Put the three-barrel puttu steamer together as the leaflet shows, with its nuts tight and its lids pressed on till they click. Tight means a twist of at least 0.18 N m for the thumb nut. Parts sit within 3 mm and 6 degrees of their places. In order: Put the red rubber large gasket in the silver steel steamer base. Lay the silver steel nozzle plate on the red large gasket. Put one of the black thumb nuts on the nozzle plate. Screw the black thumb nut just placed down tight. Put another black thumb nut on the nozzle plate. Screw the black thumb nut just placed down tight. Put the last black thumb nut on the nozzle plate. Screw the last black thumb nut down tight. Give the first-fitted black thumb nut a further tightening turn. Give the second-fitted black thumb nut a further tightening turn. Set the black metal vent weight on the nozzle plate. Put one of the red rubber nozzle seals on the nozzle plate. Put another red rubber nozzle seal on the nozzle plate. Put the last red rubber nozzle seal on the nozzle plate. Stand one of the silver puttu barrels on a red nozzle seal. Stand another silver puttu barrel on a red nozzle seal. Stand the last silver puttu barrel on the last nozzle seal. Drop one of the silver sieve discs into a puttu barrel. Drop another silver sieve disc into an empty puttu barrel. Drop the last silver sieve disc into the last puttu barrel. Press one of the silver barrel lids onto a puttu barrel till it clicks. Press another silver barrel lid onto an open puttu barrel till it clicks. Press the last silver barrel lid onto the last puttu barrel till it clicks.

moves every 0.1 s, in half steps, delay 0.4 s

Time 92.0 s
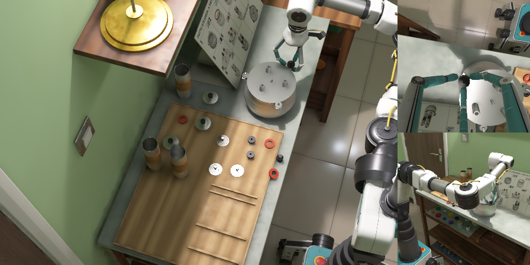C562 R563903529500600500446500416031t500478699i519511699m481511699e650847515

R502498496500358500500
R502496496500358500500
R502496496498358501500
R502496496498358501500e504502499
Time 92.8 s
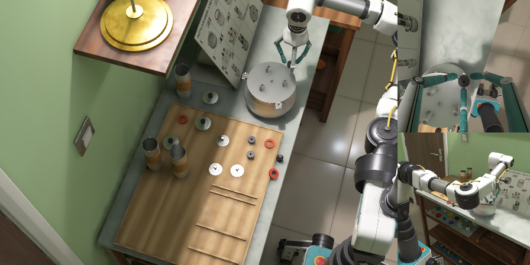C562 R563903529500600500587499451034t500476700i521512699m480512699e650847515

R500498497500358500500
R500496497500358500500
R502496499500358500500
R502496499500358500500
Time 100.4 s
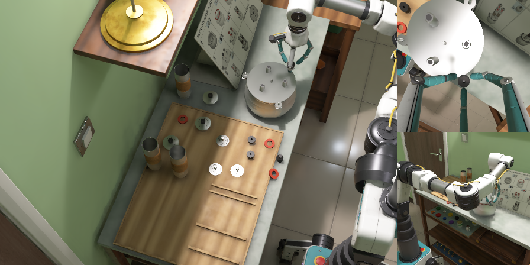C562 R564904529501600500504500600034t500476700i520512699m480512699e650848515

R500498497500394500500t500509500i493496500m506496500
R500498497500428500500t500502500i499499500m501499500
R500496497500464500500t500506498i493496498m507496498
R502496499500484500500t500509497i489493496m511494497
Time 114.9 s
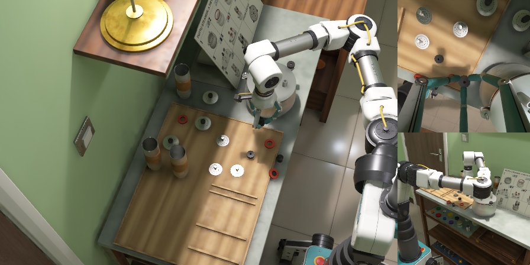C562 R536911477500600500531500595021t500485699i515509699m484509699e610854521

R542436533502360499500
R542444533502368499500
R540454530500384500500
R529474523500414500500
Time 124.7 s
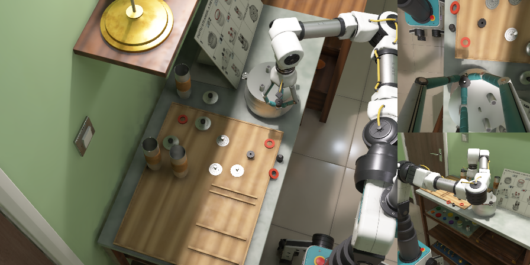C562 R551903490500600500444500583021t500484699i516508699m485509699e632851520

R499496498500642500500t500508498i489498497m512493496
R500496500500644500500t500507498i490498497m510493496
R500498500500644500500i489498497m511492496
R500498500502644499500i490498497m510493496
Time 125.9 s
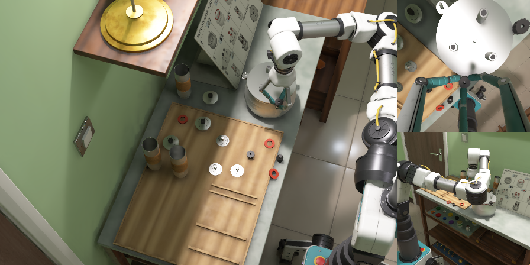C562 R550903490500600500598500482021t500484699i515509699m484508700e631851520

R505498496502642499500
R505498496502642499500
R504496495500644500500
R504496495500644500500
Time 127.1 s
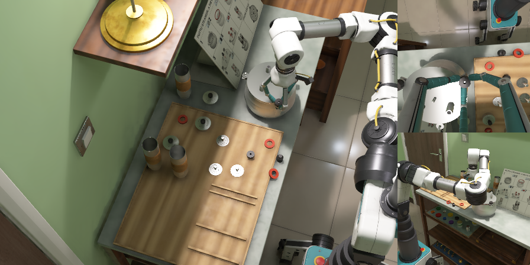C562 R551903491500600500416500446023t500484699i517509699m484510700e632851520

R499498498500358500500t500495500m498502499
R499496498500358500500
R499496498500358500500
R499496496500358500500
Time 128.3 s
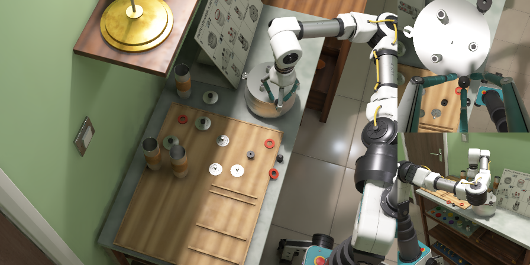C562 R550903491500600500587500451034t500476699i520512699m479512699e631852520

R502496496500358500500
R502496496500358500500
R502496496500358500500
R504498495500358500500
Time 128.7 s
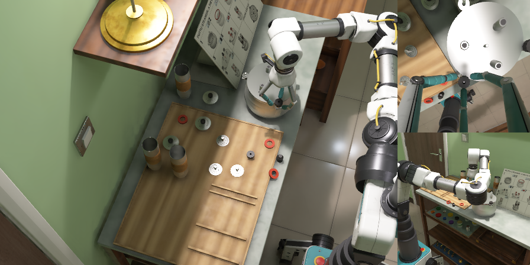C562 R550904490500600500595500530034t500476699i520512699m479512699e631851520

R505498496500358500500
R503498498500358500500
R503496498500358500500
R503496498500358500500
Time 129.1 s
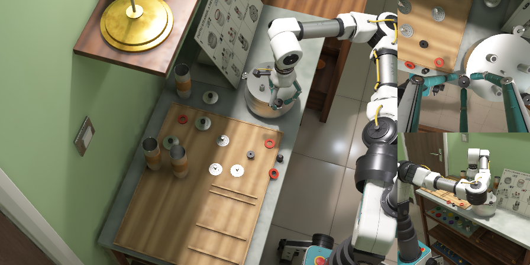C562 R550903490500600500543500590034t500476699i520512699m479512699e631852520

R503496498500358500500
R503498498500358500500
R502498499500358500500
R502498499500378500500t500505500i496497500m504498500
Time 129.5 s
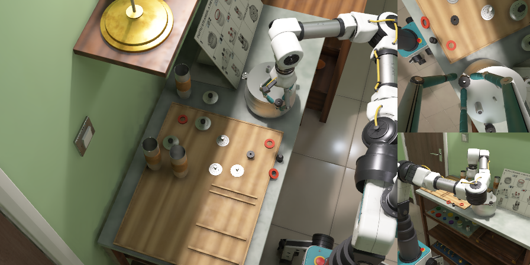C562 R551903490500600500455500589034t500476699i520512699m479512699e632851520

R500496497500412500500t500510500i491495500m509495500
R500496497500448500500t500502499i497498499m503498499
Rt500504498i492495497m507496497
Rt500506498i490493496m511495496
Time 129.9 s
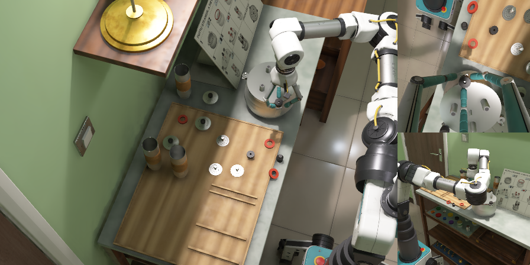C562 R551903490500600500407500538034t500476699i520512699m479512699e632851520

Rt500505499i491494497m509496497
Ri492495497m508497498
hold
R502496496500506500500
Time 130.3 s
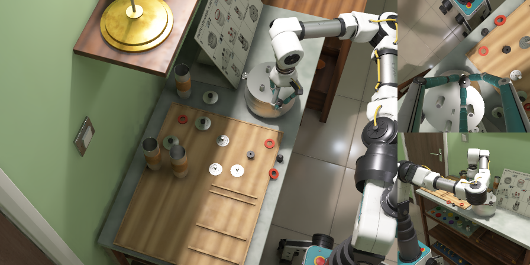C562 R551903490500600500400500498024t500482698i516510699m483509699e632851520

R502496496500544500500
R502498496500588500500
R501498494500624500500t500503499
R499498496500638500500i491496497m507495497
R499496496500642500500i490497497
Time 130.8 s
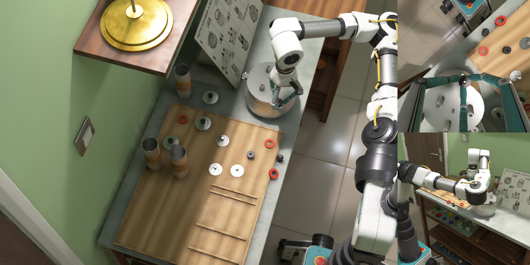C562 R551903490500600500400500503022t500484698i516509699m484509699e632851520

R499496496500642500500t500504499i489496497m508494497
R499496496502642499500t500505498i488496496
R499498496502642499500t500504499i490497497m507496498
R498498497500642500500t500503499
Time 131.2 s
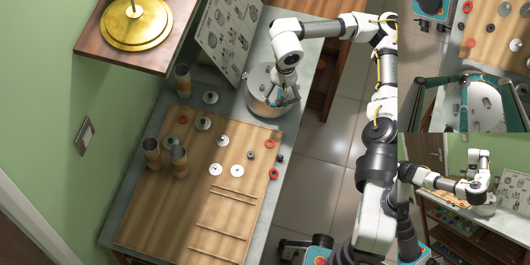C562 R551903490500600500421500562022t500484698i516509699m485509698e632851520

R499496498500642500500
R499496498500642500500t500504499
R499496498500642500500
R499498498500644500500
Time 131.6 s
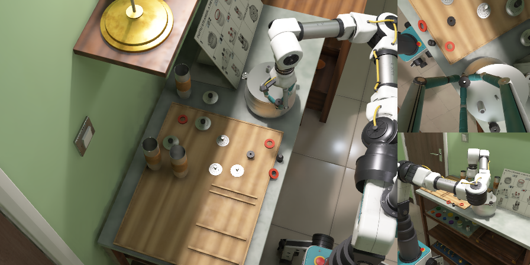C562 R551904490501600500491500600022t500484698i516509699m485508698e631852520

R500498500500644500500t500505499i490496497m509496497
R500498500502642499500
R500496500502642499500i489496497m509495497
R500498500502642499500t500507498i488496496m511494496
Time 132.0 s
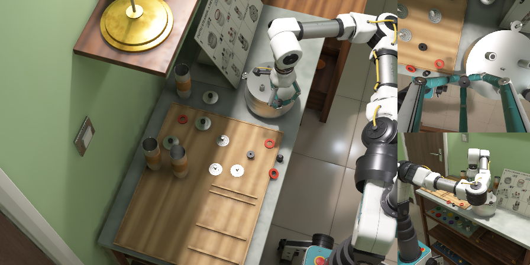C562 R550903490500600499574500568022t500483698i516509699m484508699e631852520

R503498500500642500500i487495496m512494496
R503498500500642500500
R504496499500642500500i488494496
R504496499500642500500
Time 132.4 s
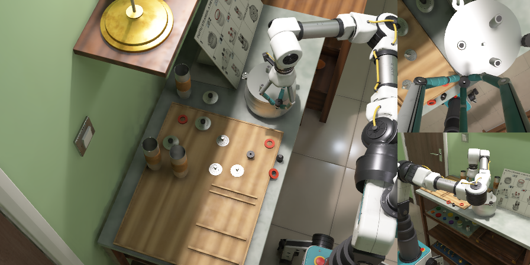C562 R550903490500600499600500503022t500484698i515509699m484508699e631852520

R504496499502644499500
R503498498502644499500
R503498498500642500500
R503498498500642500500
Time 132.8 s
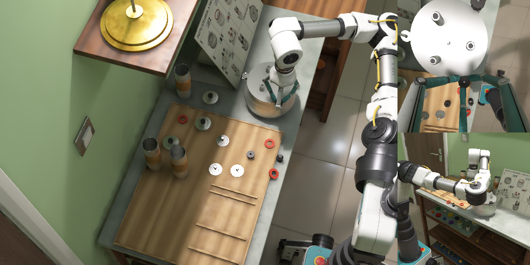C562 R550904491500600500563500422021t500484698i514510699m484507699e632852520

R503496498500642500500
R502496496500642500500i489493496m513495496
R502498496500636500500t500504499i491495497m510496497
R504498495500606500500t500501500i496498499m503498499
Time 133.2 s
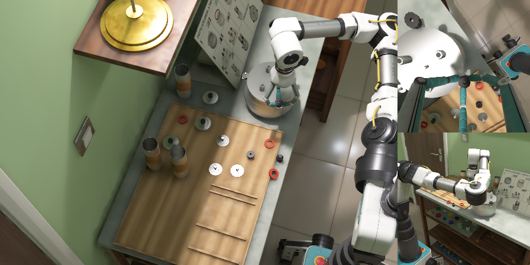C562 R551904491500600500496500400021t500484698i515510699m484508699e632852520

R502498496500562500500t500499500i499501500m499500500
R502496496500490500500t500499500i500501500m498500500
R500498497500426500500t500498500i501502500m498500500
R499498498500382500500t500498500i501502500m498500500
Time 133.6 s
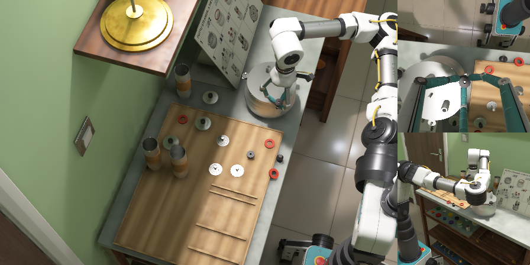C562 R551904491500600500426500433022t500484698i516509699m485509699e632851520

R499498498500364500500t500498500i502501500m498501500
R499496498500358500500
R499496498500358500500t500499500m499501500
R498496497500358500500t500497501i502500500m499501500
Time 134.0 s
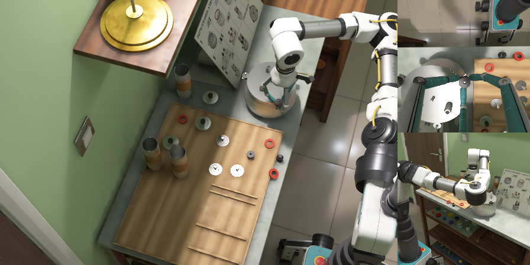C562 R551904491500600500431500428026t500482698i517511699m482509699e632851520

R498498497500358500500t500497501m499502500
R499498496501358502500t500497501e507490500
R499496496501358502500i501500500
R499496496501358502500
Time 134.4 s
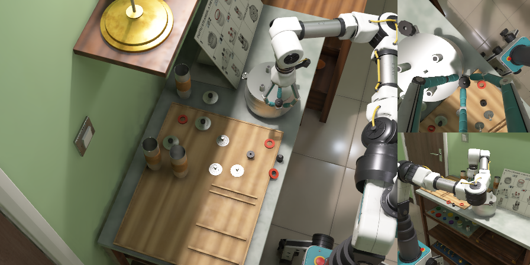C562 R551904491500600500504500400030t500480698i518512699m480510699e632852520

R499496496500358500500t500499500
R499498496500358500500
R501498494500358500500
R502498493500358500500
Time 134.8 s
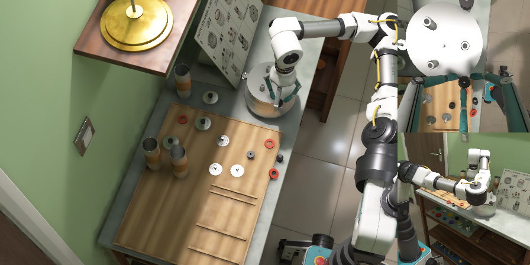C562 R551903491500600500576500434034t500477699i520512699m479512699e632852520

R501498494500358500500
R501496494500358500500
R502496496500358500500
R502496496500358500500
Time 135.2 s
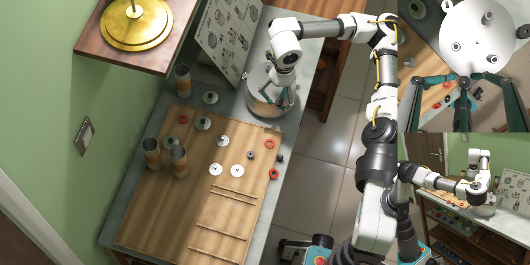C562 R550904490500600500599500510035t500476699i521512699m479512699e631852520

R502496496500358500500
R502498496500358500500
R502498496500358500500
R504498495498358501500
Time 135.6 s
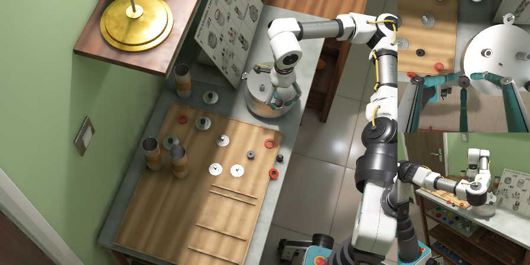C562 R551904490501600500561500579035t500476699i521512699m479512699e630853520

R503496498498358501500
R503496498500358500500
R502496499500358500500
R502498499500358500500
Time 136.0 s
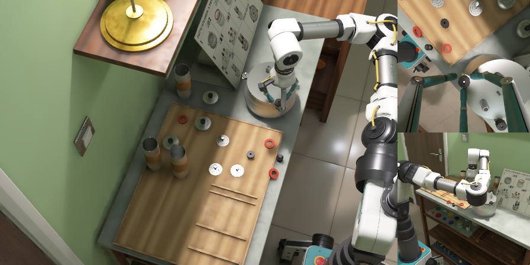C562 R551904490500600500474500597035t500476699i521512699m479512699e631853520

R502498499500364500500t500503500i498499500m502499500
R502498499500394500500t500508500i493496500m507496500
R503496498500430500500t500511500i490494500m510495500
R500498497500464500500t500504499i494497499m505497499
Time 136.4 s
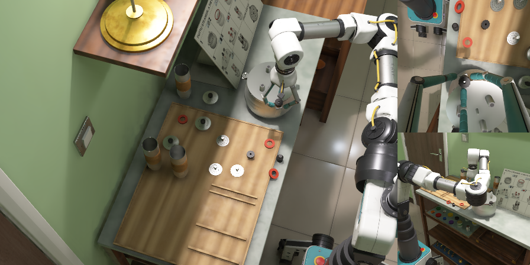C562 R551904490500600500417500556035t500476699i521512699m479512699e631853520

Rt500505498i490494496m509496497
Rt500508496i487491493m514494494
Ri487491494
Ri488491495
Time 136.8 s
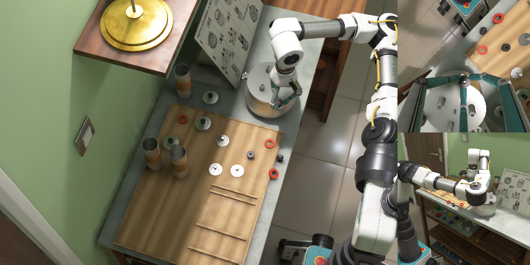C562 R551903490500600500400500501023t500484700i516510700m484509700e632852520

R502496496t500507498m513496496
hold
hold
R502494496
hold
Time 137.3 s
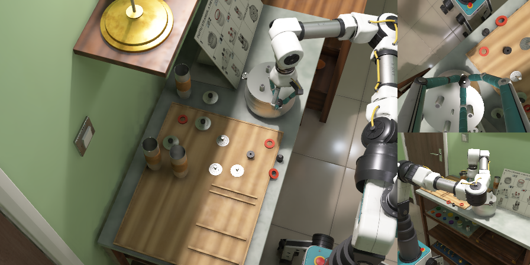C562 R551904490500600500400500497021t500485698i515510699m484507699e632852520

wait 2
R501494494500544500500
R501494494500590500500
R501496494500626500500
R500496493500638500500
R500496493500642500500
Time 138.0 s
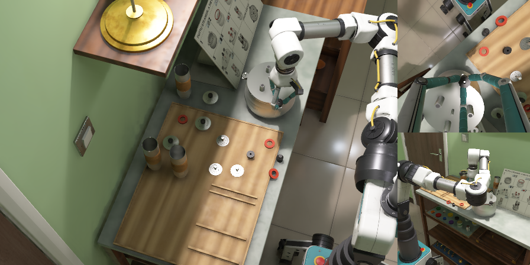C562 R551904490500600500400500498021t500485698i515510699m484508699e632852520

R498496494500642500500
R498494494500642500500
R498494494500642500500i486493495
R498496497500642500500
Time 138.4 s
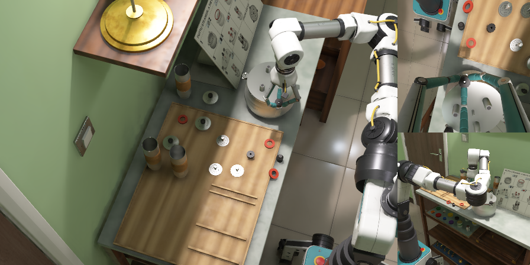C562 R551904490500600500421500562021t500484698i516508699m485509699e632853520

R498496497500642500500
R498496497500642500500
R499496498502642499500i485494495m511493496
R499496498502644499500
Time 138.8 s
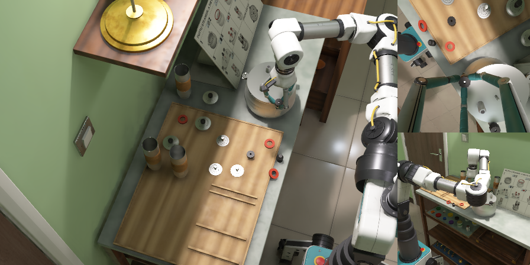C562 R551904490500600500491500600021t500485698i516508699m485509699e631853520

R499494498500644500500
R500494500500644500500
R500496500500642500500
R500496500500642500500
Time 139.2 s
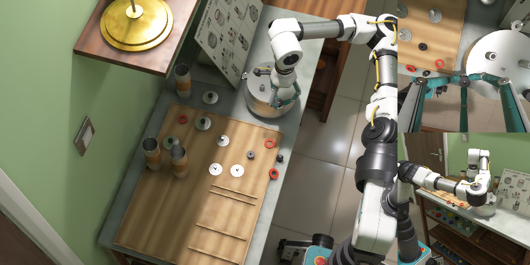C562 R551904490500600500566500575021t500484698i516509699m485508699e631853520

R502496499502642499500
R503496500502642499500
R503496500502642499500
R504496499500642500500
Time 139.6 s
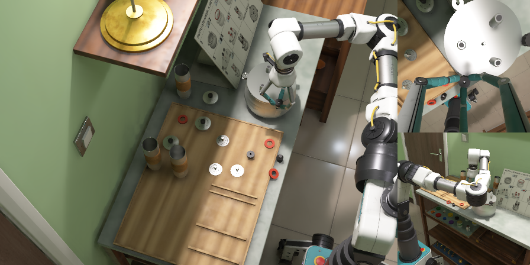C562 R550904490500600499600500503021t500484698i516509699m485508699e631853520

R504496499500642500500t500506498m513495495
R506496498500642500500
R505496496500642500500
R505496496500642500500
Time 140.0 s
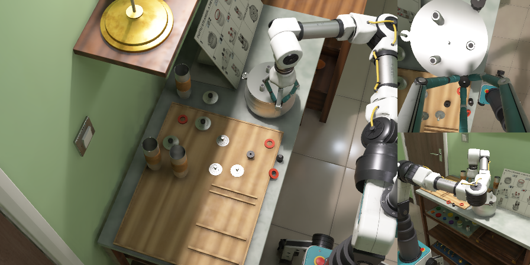C562 R550904491500600500563500422021t500484698i515509699m485508699e631853520

R504496495500642500500
R504496495499642498500
R504496495499636498500t500505499i490495497m510495497
R504496495500606500500t500502500i497498499m503499499
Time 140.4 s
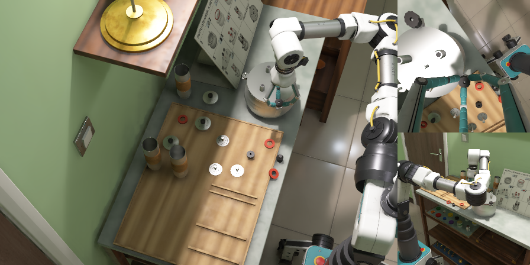C562 R551904491499600500497500400021t500484698i515509699m485508699e632852520

R504496495500562500500t500499500i501500500m499500500
R502496496500492500500t500499500i501501500m499501500
R500496497500428500500t500498500i501501500m499501500
R499496498500386500500t500497500i502501500m499501500
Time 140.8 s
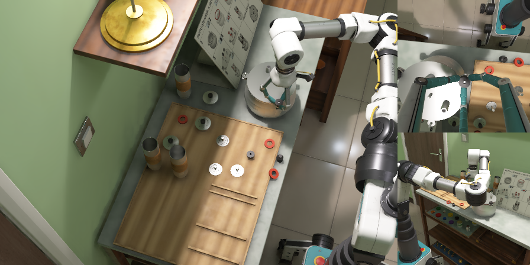C562 R551904491500600500426500433021t500484698i516509699m485509699e632852520

R499496498500368500500t500497500i503501500m498502500
R498496497500364500500
R498496497500364500500t500498500
R498496497501364502500t500497500
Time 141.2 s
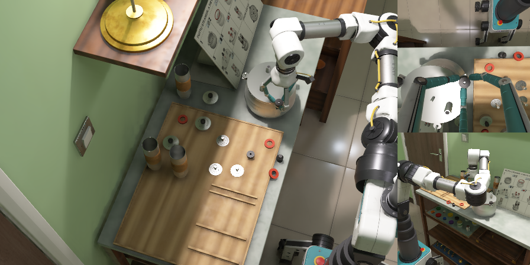C562 R551904491500600500431500428026t500482699i517511699m482510699e632852520

R500496497501362502500t500497501
R500498497501362502500m499500500
R499498496500362500500
R498498497500364500500i501501500e503492500
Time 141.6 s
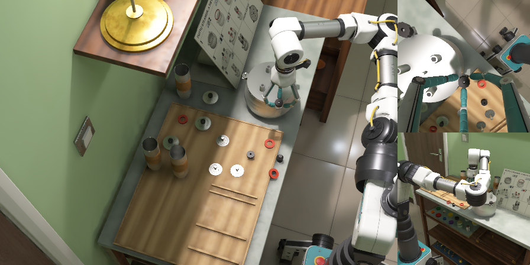C562 R551904491500600500501500400032t500479699i520511699m480512699e632853520

R498498494500368500500t500503500i498499500m502499500
R499496496501396502500t500509500i493496500m507496500
R501496494501430502500t500502500i498499500m501500500
R500496497500464500500t500506498i493496498m507496498
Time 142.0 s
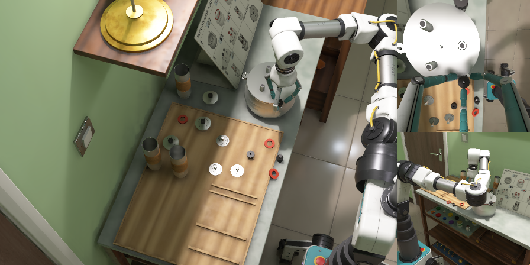C562 R551904491500600500572500430034t500476700i520511699m479512699e632853520

Rt500509497i488493496m512494496
R500496497500496500500t500510497i487492496m513493496
hold
hold
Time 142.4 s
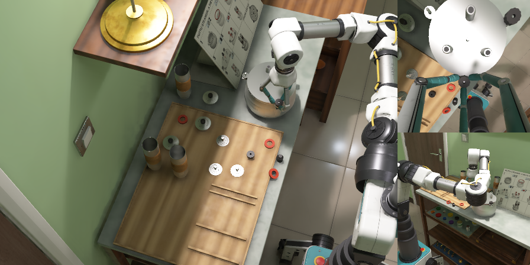C562 R551904490500600500598500480026t500481700i517510700m483510699e631853520

hold
hold
hold
R499498498
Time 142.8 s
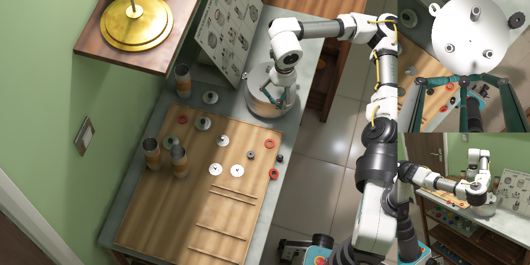C562 R551904490500600500599500483021t500484699i515509699m484508699e631853520

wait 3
R500496497500542500500t500509497i487491494m514493495
R502496499500586500500
R502496499500620500500i486491495
R503496500500630500500
R502496499500632500500
R502498499502634499500
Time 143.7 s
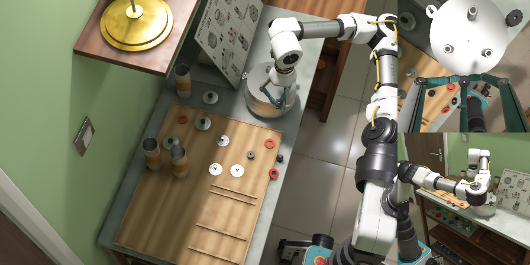C562 R550904490500600500596500473021t500484698i515509699m485509699e631853520

R503498498502634499500
R503496498500634500500
R503496498500634500500
R503496498500634500500
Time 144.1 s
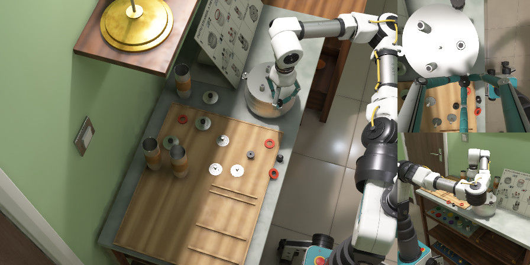C562 R551904491500600500553500415021t500484698i515509699m485509699e632852520

R502498496500634500500
R504498495500628500500
R502496496500592500500i485493495
R502496496
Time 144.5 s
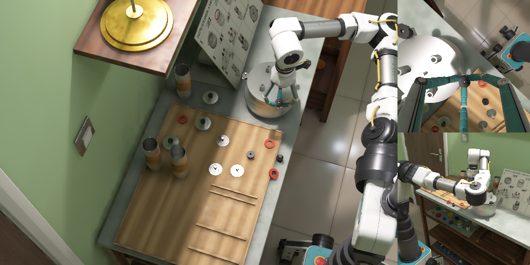C562 R551904491500600500479500402021t500484698i515509699m485509699e632852520

hold
R502496496500504500500
hold
Rt500508498i485492494
